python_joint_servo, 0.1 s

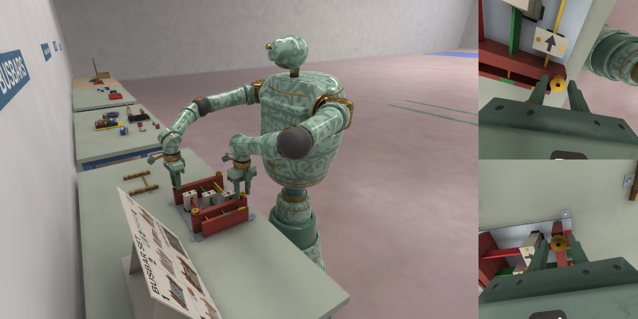R joints 87 17 -97 65 -121 94 14, 562 -115 953, 0 0 -100, 11 -99 0, 38. L joints 96 28 -112 119 -124 84 -14, 354 93 954, 0 0 -100, -99 -14 0, 39. Torso joints 388. Base. Camera 785 874 1532, -43 -79 -43, -88 48 -2
right.servo_j([1.511, 0.300, -1.688, 1.130, -2.120, 1.640, 0.243])
right.gripper.move(0.038)
left.servo_j([1.670, 0.488, -1.955, 2.080, -2.171, 1.469, -0.236])
left.gripper.move(0.039)
torso.move(0.388)
base.move(0.000, 0.000, 0.000)

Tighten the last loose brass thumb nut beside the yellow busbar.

right.servo_j([1.538, 0.295, -1.741, 1.127, -2.061, 1.601, -0.212])
left.servo_j([1.606, 0.509, -1.886, 2.078, -2.229, 1.546, 0.190])
